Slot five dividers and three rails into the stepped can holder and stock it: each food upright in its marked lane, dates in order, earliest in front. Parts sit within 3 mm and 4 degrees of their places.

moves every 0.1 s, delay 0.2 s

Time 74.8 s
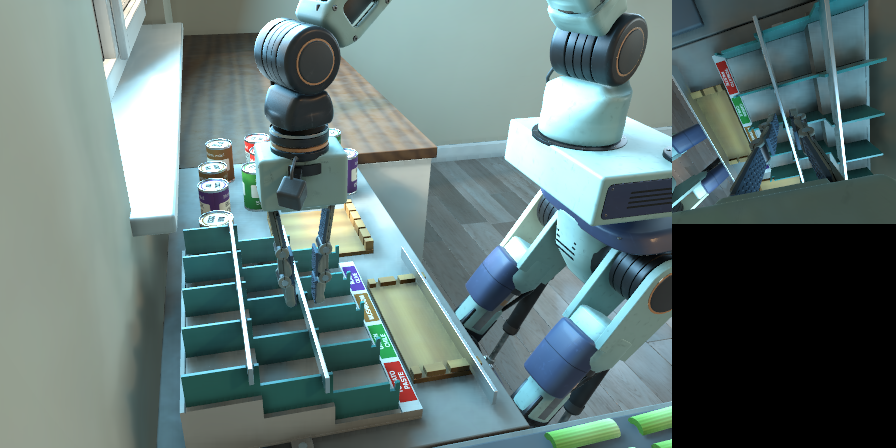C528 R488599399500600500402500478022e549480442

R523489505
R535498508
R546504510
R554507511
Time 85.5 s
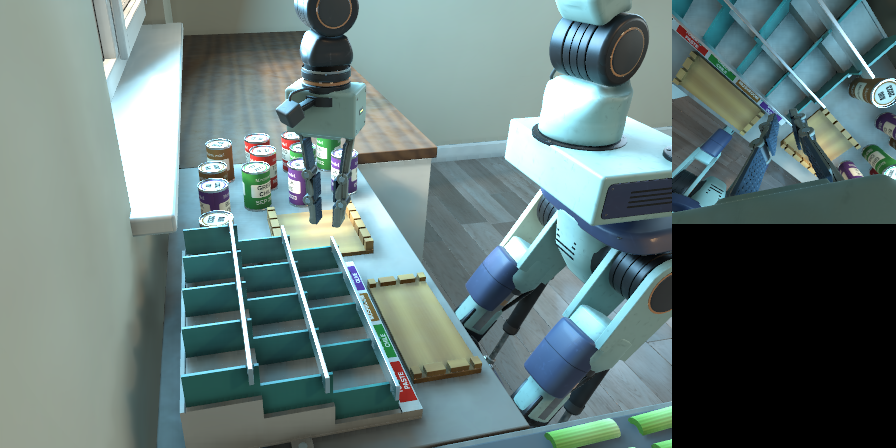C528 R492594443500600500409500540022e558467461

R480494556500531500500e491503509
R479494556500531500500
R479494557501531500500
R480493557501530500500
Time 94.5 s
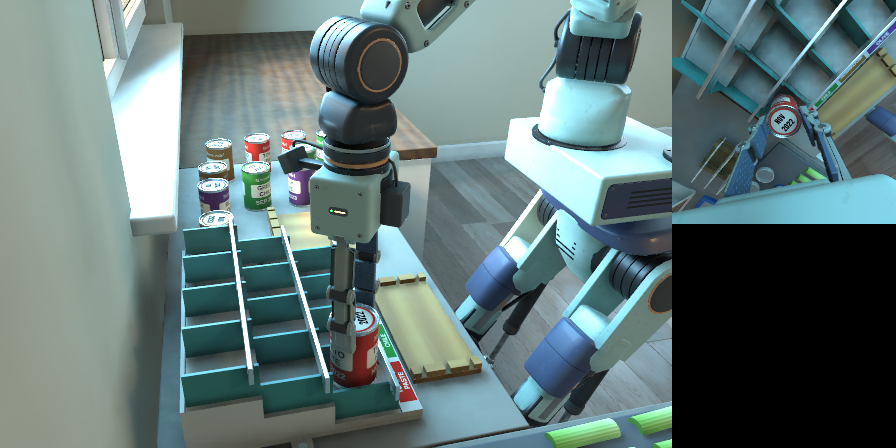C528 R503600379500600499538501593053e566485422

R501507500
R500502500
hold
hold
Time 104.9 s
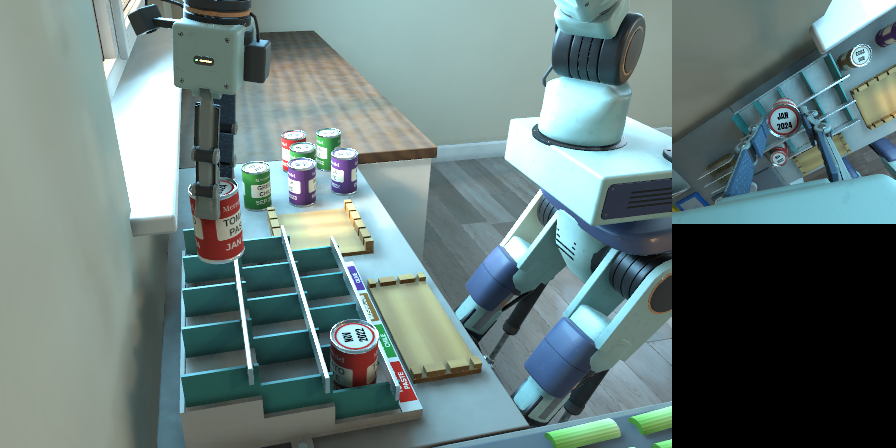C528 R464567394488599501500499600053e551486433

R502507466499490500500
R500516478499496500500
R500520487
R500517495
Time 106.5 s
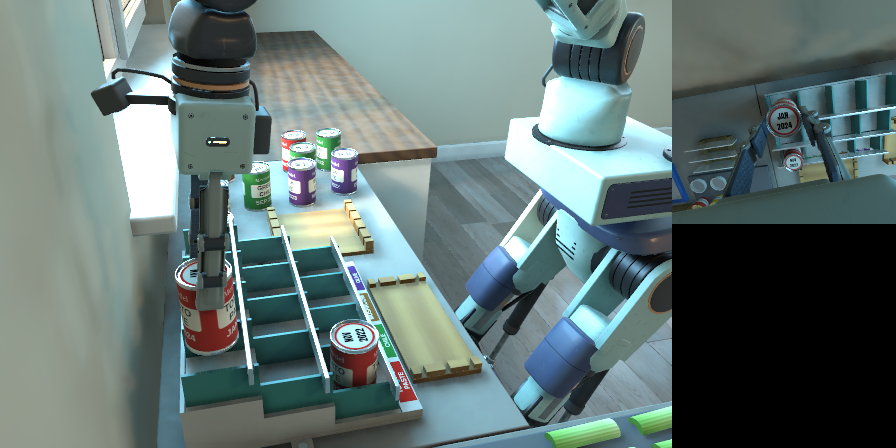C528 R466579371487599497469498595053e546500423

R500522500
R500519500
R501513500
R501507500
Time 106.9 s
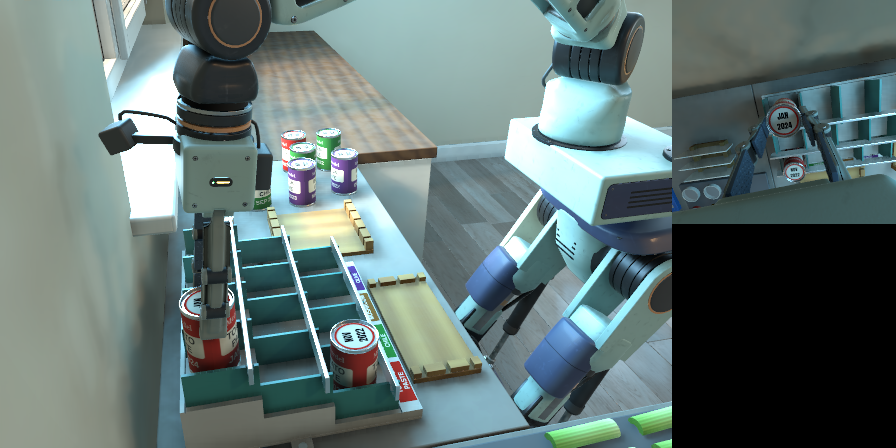C528 R466587370487599497469498595053e546501422

R500502499
hold
hold
R500501500500500500510
R500500500500500500507
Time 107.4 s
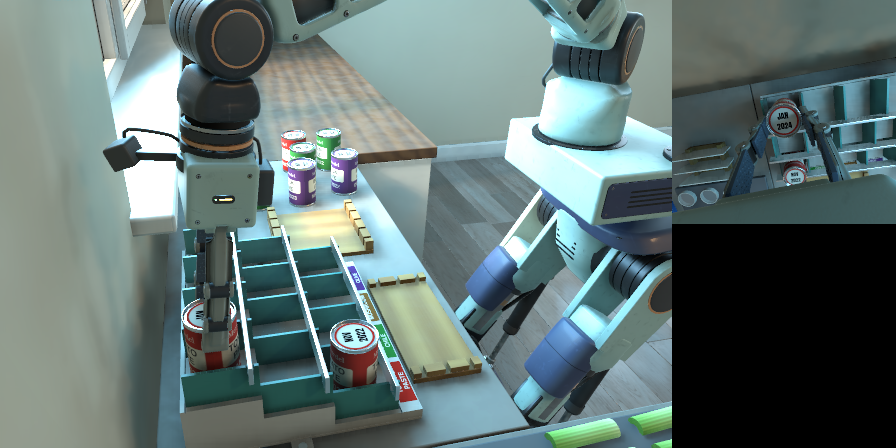C528 R466590370487599497469499595053e546503421

hold
hold
hold
hold
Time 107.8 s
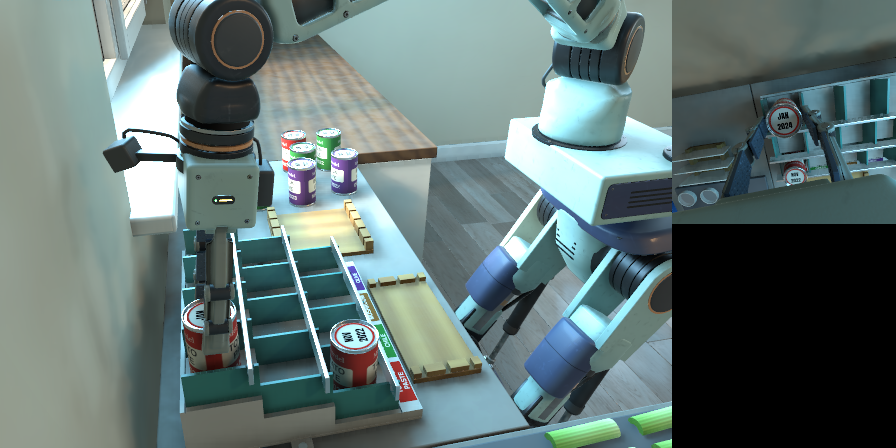C528 R466590370487599497469499595060e546502421

hold
R500494500
R500486500
R500475501
R500469503
R501471509
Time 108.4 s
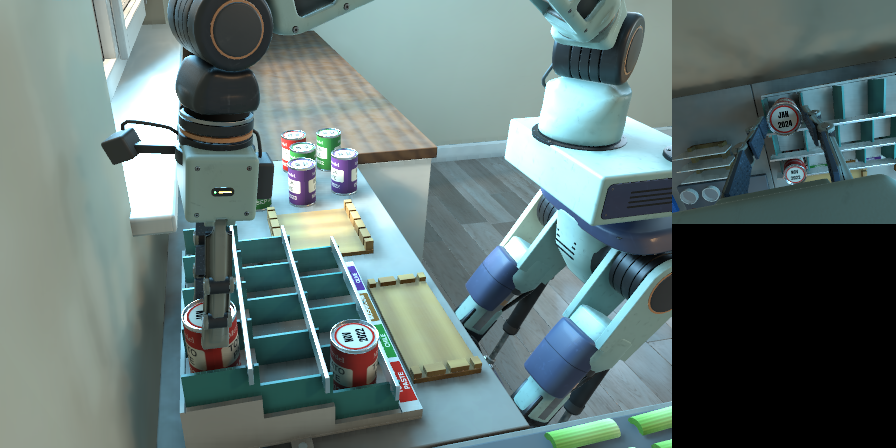C528 R466586370487599497469499595060e546501422

R501479516
R503490528500499500500
R504498540500497499500
R506501551500495498500
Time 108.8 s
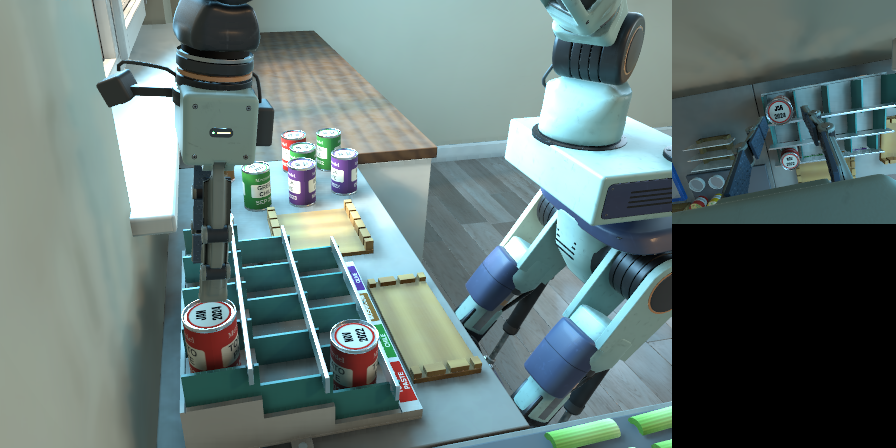C528 R466576374487599497469499595060e548495425

R506503557501494498500
R506504559501493499500
R506504560501493499500
R506504561501493498500e505482525
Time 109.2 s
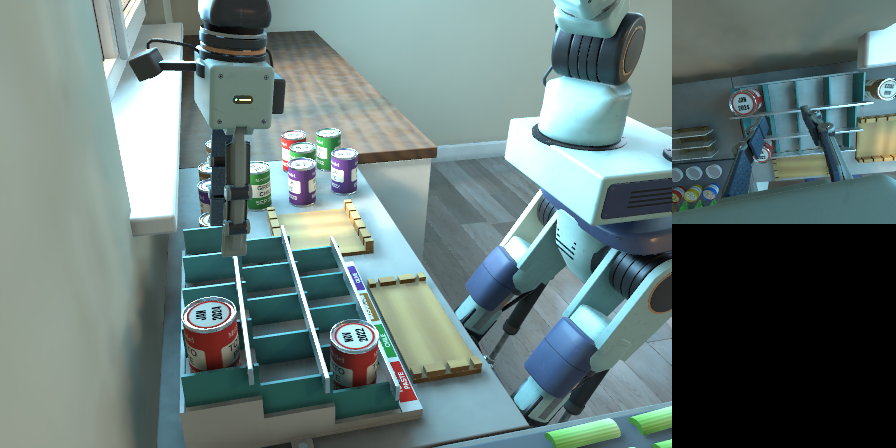C528 R468576398489599496461499592060e553479439

R505504560501493498500
R505505560501493498500
R506504560501493498500
R506504559501493498500
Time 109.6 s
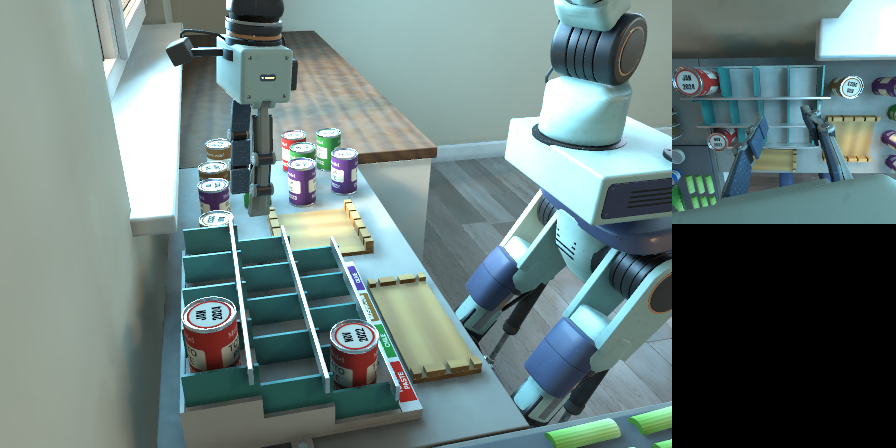C528 R470578425491599496452499587060e555472451

R505504560502493498500
R505504561502494498500
R506504560501494498500
R506504560501493499500
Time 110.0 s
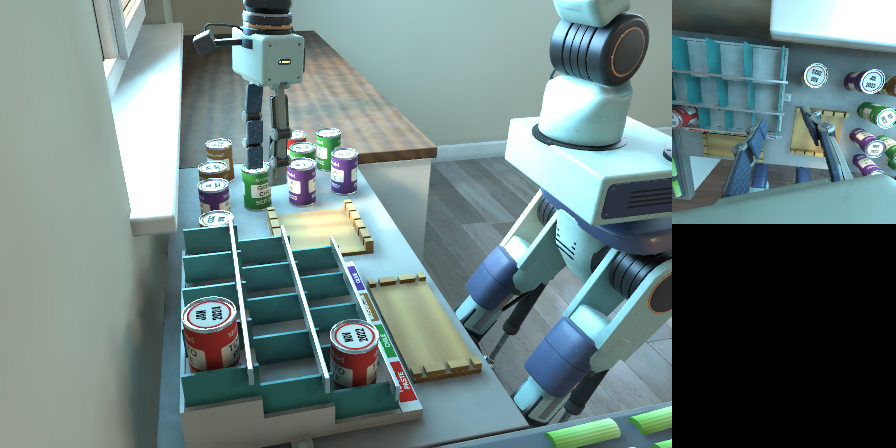C528 R473580451494600496443500582060e555468462

R505504561501493499500
R506504560502493498500
R505504560502493498500
R505504560501493499500e493503518
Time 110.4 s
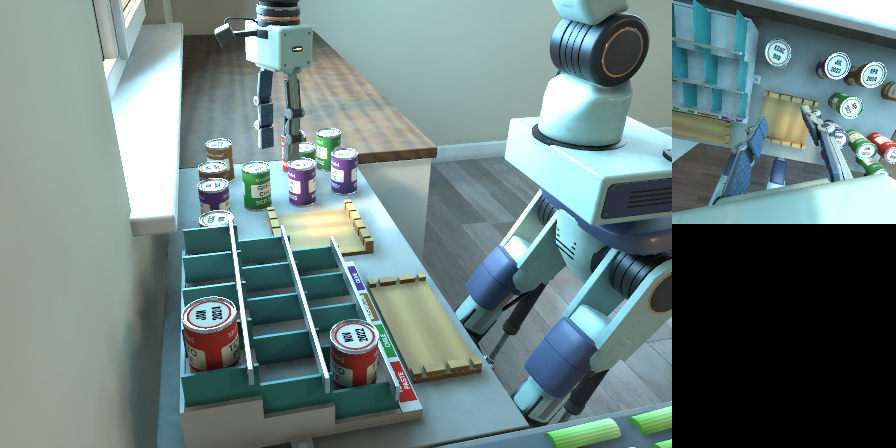C528 R475581478496600496435500576060e553467472

R505504559501493499500
R506504561502493499500
R506505561502494499500
R505504556501494499500
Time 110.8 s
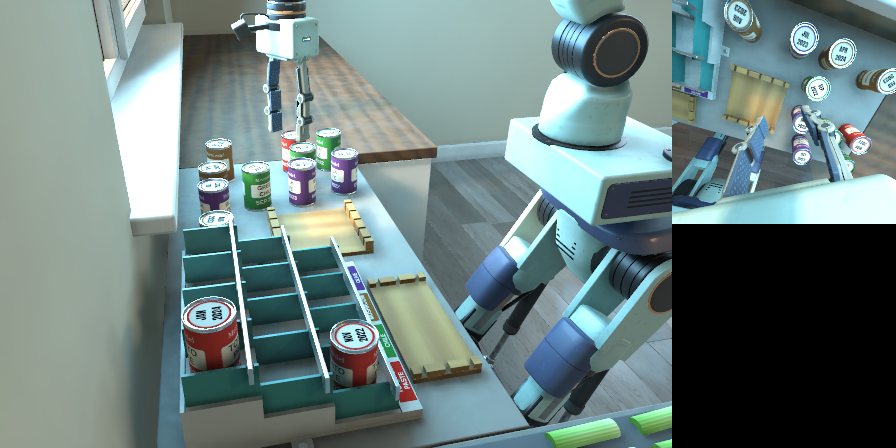C528 R477583501498600498427500569060e551468478

R504505550501495499500
R504511542501497500500
R503518532501498500500
R501522520
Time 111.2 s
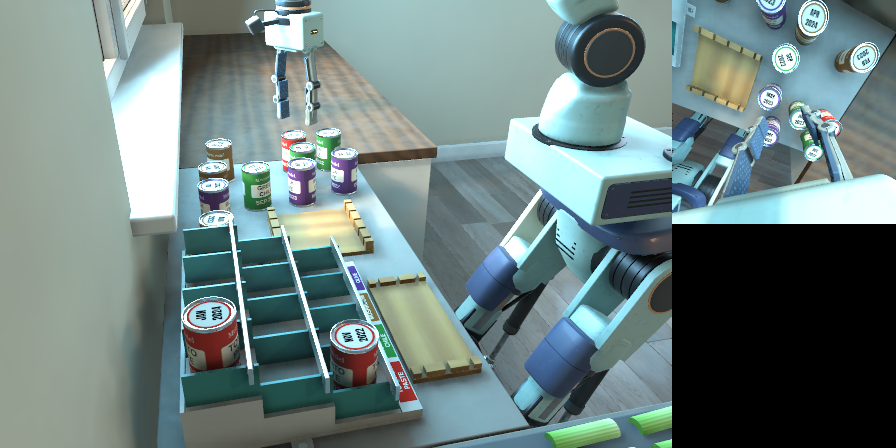C528 R479585528500600499421501562060e545473491

R500523510
R500517504
R500510501
R500504500
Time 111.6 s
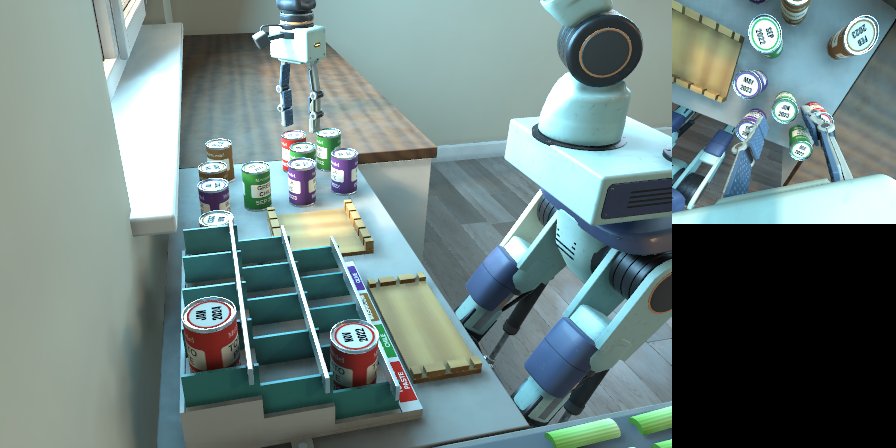C528 R480594536501600499420501560060e541476495

hold
hold
hold
hold
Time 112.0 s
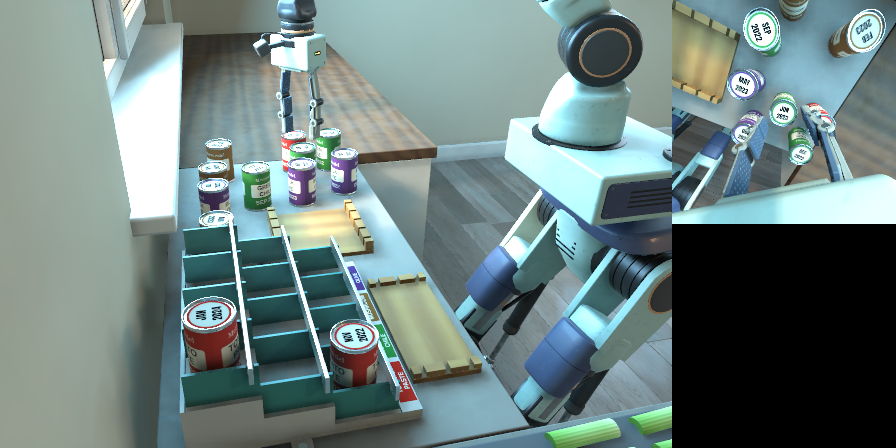C528 R480596536500600500420500561060e540477495

R501506500500500500512
R502512500
R502514501
R500512501
R500515500
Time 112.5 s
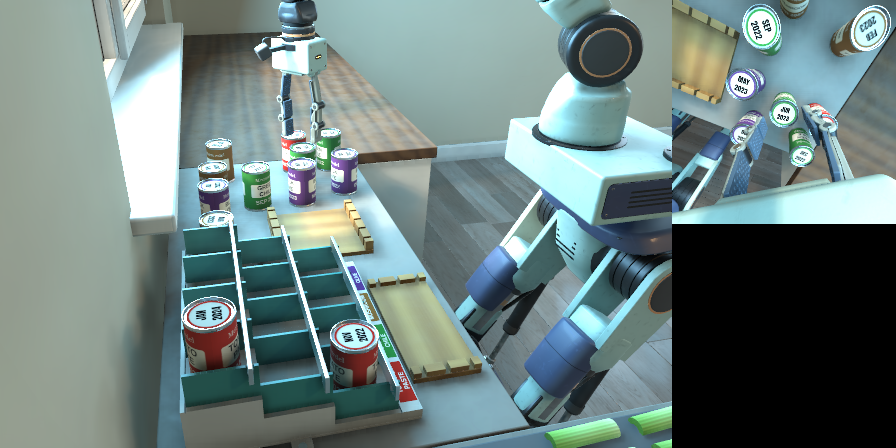C528 R480600536500600500420501561071e539479496

R500518500
R500514500
R500508500
R500504499
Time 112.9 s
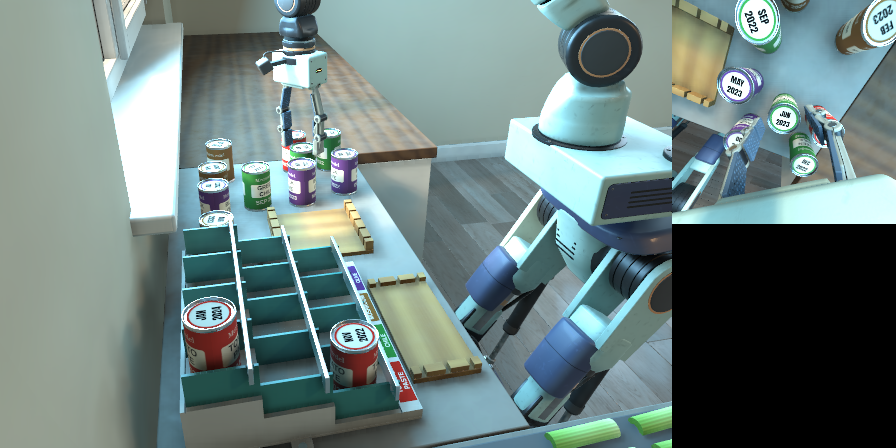C528 R480606536501600500420501561072e537481497

hold
hold
hold
R500499500500500500468
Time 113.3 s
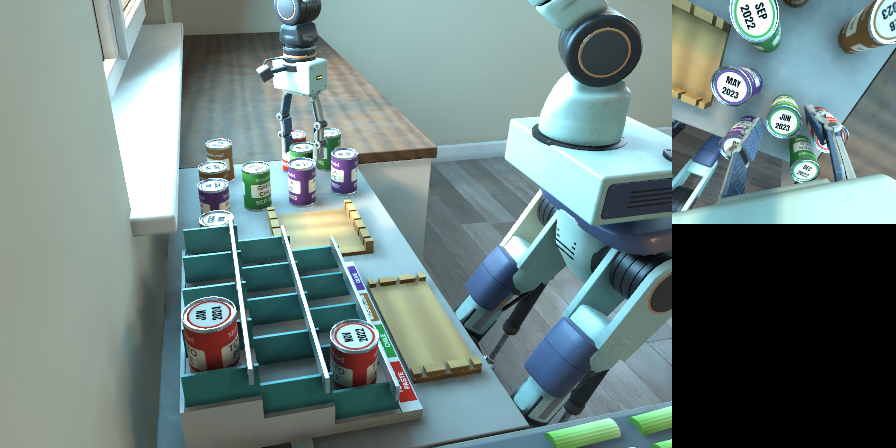C528 R480608536500600500420500561072e536482497

hold
hold
hold
hold
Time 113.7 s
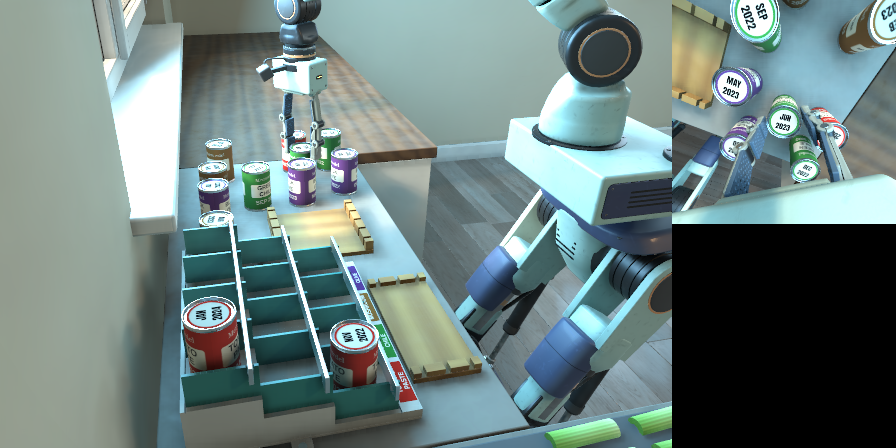C528 R480608536500600500420500561053e536482497

hold
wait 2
R500494500
R500486500e505494494
R500471500
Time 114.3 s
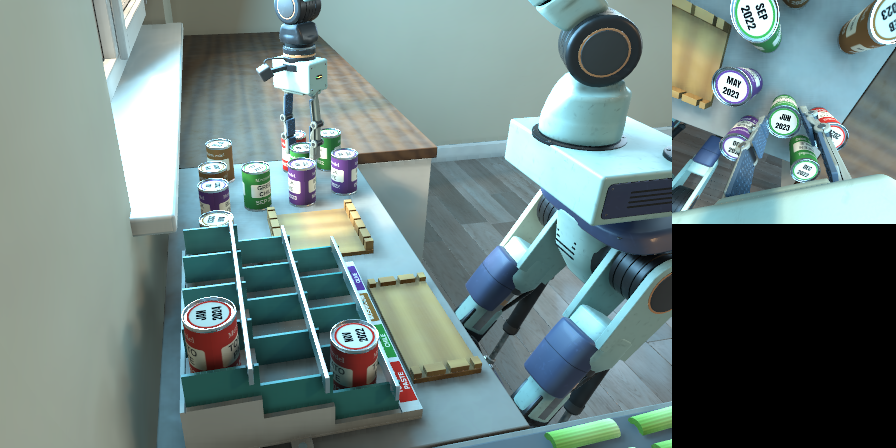C528 R480608536500600500420501561052e536482497

R500459499
R499455494
R498457487
R497464476
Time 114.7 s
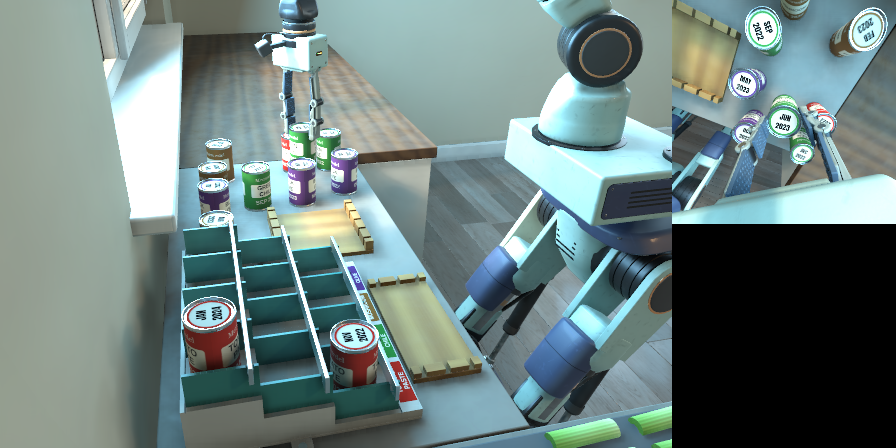C528 R480594535500600500420500561052e541477494

R496473464500501500500
R493482452
R492488444500502500500
R492490440500502499500
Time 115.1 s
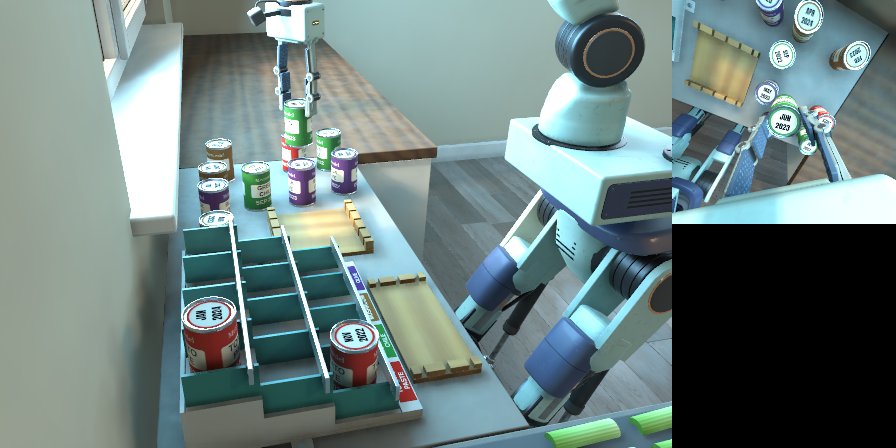C528 R478579520500600500421500561052e550469486

R492491439500502499500e505496475
R491491441500502500500e504498476
R491491441499502500500e504499479
R492490441499502500500
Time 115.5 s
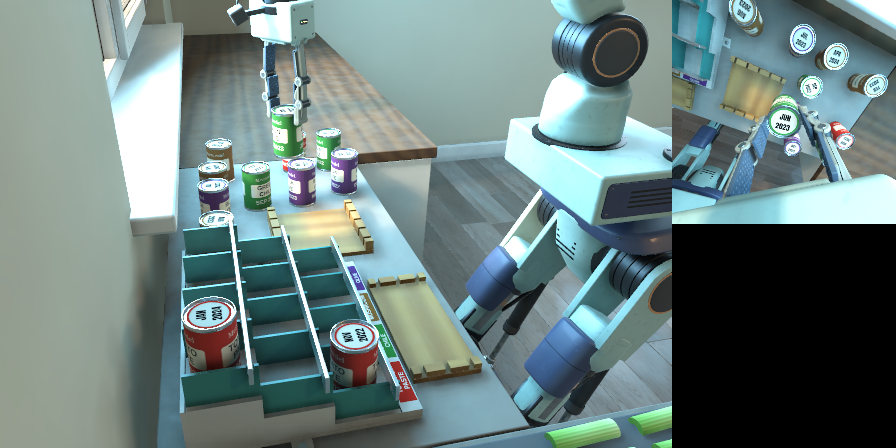C528 R475575493500600501423500564052e552467475

R492491440499502500500
R491491440500502500500
R491491441500502500500
R492491440499502500500
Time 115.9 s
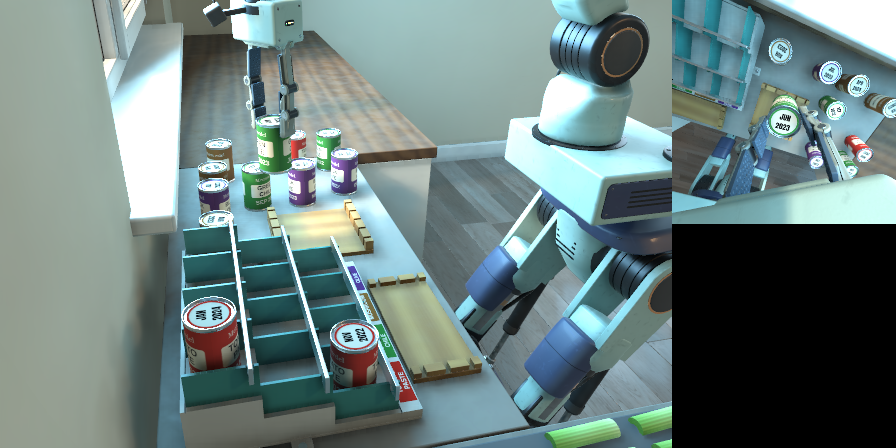C528 R471571467500600500425500566052e553468467

R492491440499502500500
R491490441499502501500
R491491441499502501500
R492491440499502500500
